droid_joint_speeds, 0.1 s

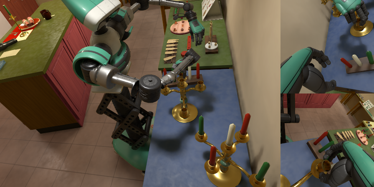R joints 80 20 -92 82 115 -67 -73, 398 64 205, 1 2 -100, -60 80 1, 36, tips 15 21 124, 24 72 125, 6 72 125, -10 41 66, -21 39 60. L joints 100 75 -104 97 118 -55 -49, 479 306 275, 0 0 -100, -50 86 0, 42, tips 16 -18 124, 23 -75 125, 6 -75 125, -10 -40 66, -21 -39 60. Torso joints 342. Base. Camera 503 -861 1022, -29 65 -70, 96 20 -22

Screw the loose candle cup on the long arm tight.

[0.08, -0.37, -0.11, -0.51, 0.19, -0.56, -0.89, 0.62, 0.000, 0.000, 0.000, 0.000, 0.000, 0.000, 0.000, 0.000, 0.000, 0.000, 0.000, 0.000, 0.000, 0.000, 0.000, 0.00, 0.00, 0.00, 0.02, -0.02, 0.01, 0.02, 0.56, 0.000, 0.000, 0.000, 0.000, 0.000, 0.000, 0.000, 0.000, 0.000, 0.000, 0.000, 0.000, 0.000, 0.000, 0.000, 0.003, 0.000, 0.000, 0.00]
